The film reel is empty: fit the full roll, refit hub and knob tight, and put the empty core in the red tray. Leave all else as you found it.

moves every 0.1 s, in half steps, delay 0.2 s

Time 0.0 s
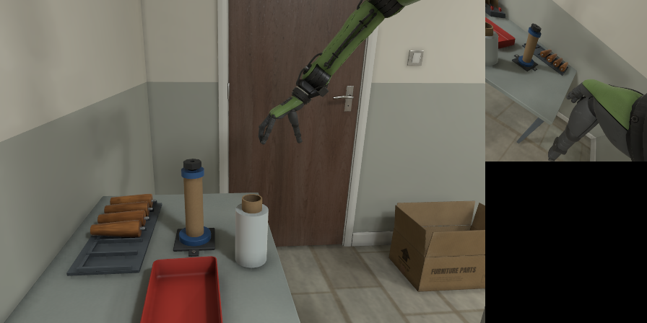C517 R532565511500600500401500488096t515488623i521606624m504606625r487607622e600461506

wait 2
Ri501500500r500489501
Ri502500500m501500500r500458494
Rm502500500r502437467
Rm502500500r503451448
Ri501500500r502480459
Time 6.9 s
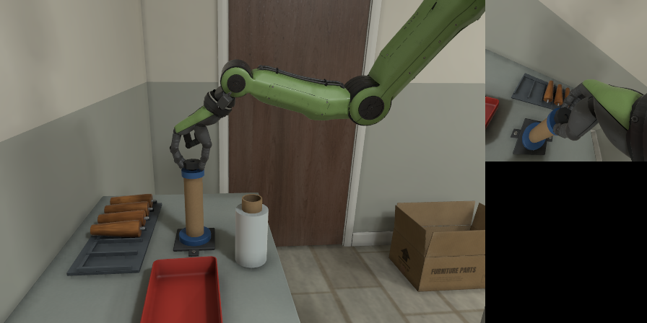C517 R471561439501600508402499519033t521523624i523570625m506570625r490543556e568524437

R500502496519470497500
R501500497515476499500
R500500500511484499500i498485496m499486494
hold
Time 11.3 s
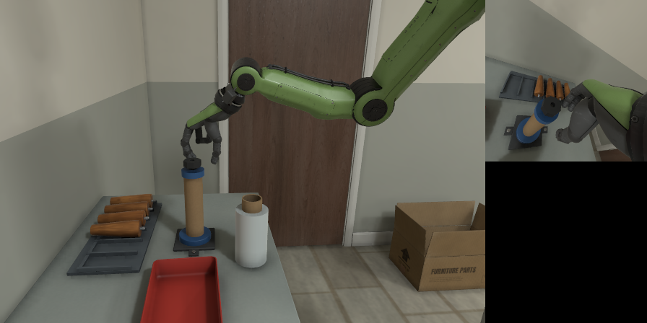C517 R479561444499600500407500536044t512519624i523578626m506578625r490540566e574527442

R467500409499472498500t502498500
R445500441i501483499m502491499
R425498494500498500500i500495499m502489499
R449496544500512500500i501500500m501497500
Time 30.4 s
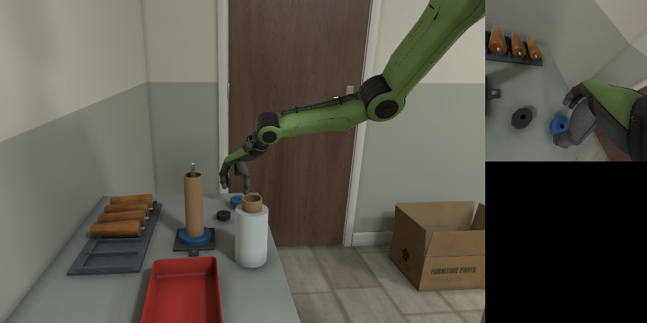C517 R495591481500600500426500567062t515508624i524585625m506585625r490541562e585526458

R459436424500480500500
R458438423500478500500
R457442421500478500500
R456444419500476500500i499500500
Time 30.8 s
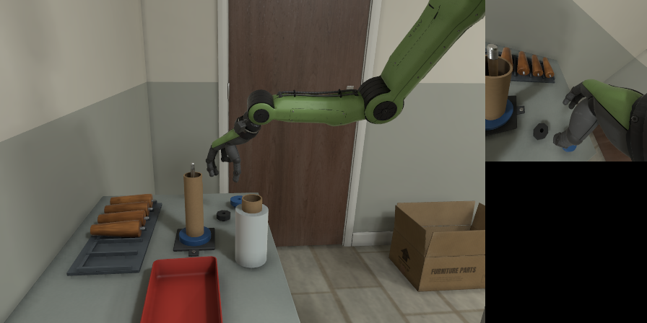C517 R486576466499600500418499557062t515508624i524585625m506585625r490540566e580526452

R455448417500474500500
R456456419500474500500
R459468424500476500500
R470492446500482500500
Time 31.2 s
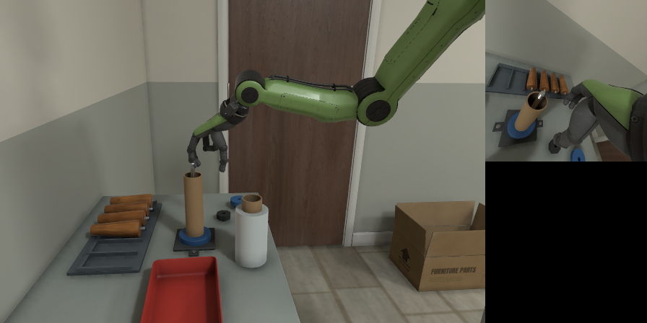C517 R477565449500600500409500541062t515508624i523585625m506585625r490540566e572525443

R483508466500488500500
R492510484500494500500
hold
hold
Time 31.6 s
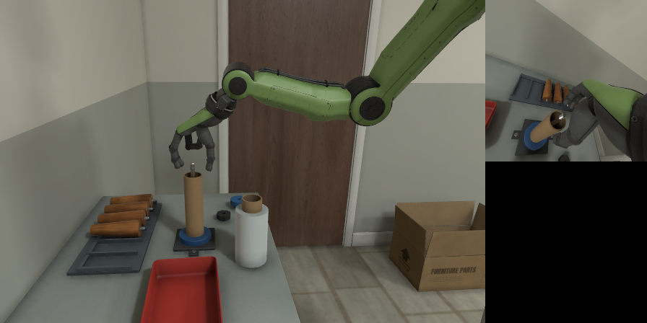C517 R472563439500600500404500529062t515508624i523585625m506585625r490540566e568524438

hold
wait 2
R501502497
hold
R499500498500500500500
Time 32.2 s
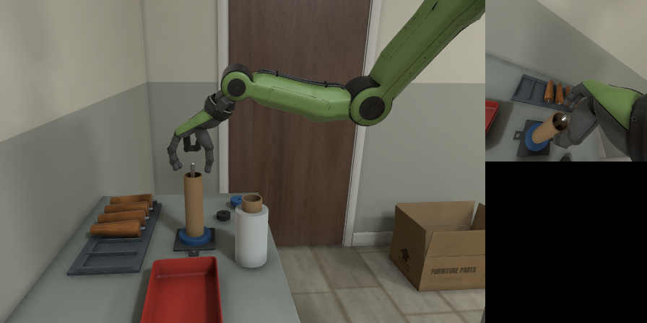C517 R471563439500600500404500529062t515508624i523585625m506585625r490540566e568524438

hold
R500500500
R500502500t500505500i500496500m500496500
R500512500t500506500i500495500m500495500
R500526500500498500500i500495500m500495500
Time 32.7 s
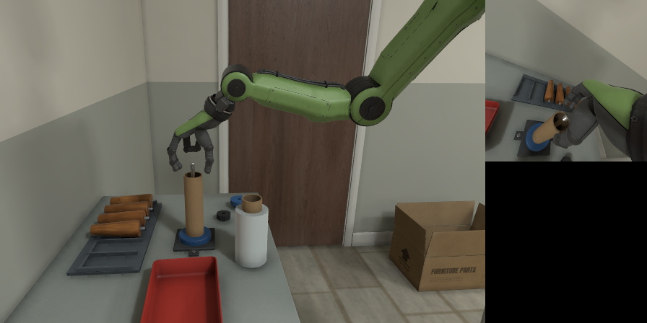C517 R471564439500600500404500529060t515509624i523584625m506584625r490540566e568524437

R502532499t500504500i500495500m500495500
R500530500500498500500t500504500i500495500m500495500
R500522500t500504500i500495500m500495500
R501512502t500504500i500495500m500495500
